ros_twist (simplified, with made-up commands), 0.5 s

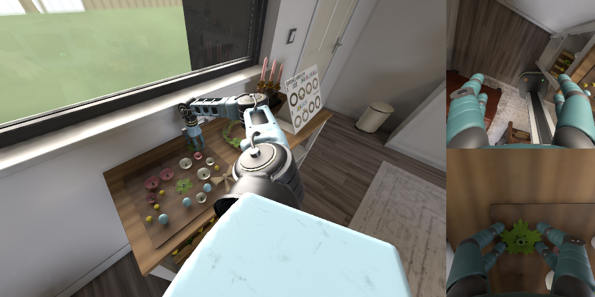R 447 -555 24, 0 0 -100, -89 45 0, 50, tips 19 -33 131, 19 33 131, -19 33 131, -19 -34 131. L 543 198 283, 0 0 -100, 0 -100 0, 112, tips 19 66 131, 19 -66 131, -19 -66 131, -19 66 131. Base. Head -67 45. Camera 86 -76 582, 27 -65 -71, -92 -39 0

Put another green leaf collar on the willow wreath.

right_twist: {linear: {x: 0.000, y: 0.000, z: 0.000}, angular: {x: 0.00, y: 0.00, z: 0.00}}
right_gripper: {position: 0.030}
right_thumb: {thumb_x: 0.000, thumb_y: 0.021, thumb_z: 0.000}
right_index: {index_x: 0.000, index_y: -0.021, index_z: 0.000}
right_middle: {middle_x: 0.000, middle_y: -0.015, middle_z: 0.000}
right_ring: {ring_x: 0.000, ring_y: 0.016, ring_z: 0.000}
left_twist: {linear: {x: 0.000, y: 0.000, z: 0.000}, angular: {x: 0.00, y: 0.00, z: 0.00}}
left_gripper: {position: 0.112}
left_thumb: {thumb_x: 0.000, thumb_y: 0.000, thumb_z: 0.000}
left_index: {index_x: 0.000, index_y: 0.000, index_z: 0.000}
left_middle: {middle_x: 0.000, middle_y: 0.000, middle_z: 0.000}
left_ring: {ring_x: 0.000, ring_y: 0.000, ring_z: 0.000}
cmd_vel: {linear: {x: 0.000, y: 0.000}, angular: {z: 0.000}}
head: {pan: 0.00, tilt: 0.00}
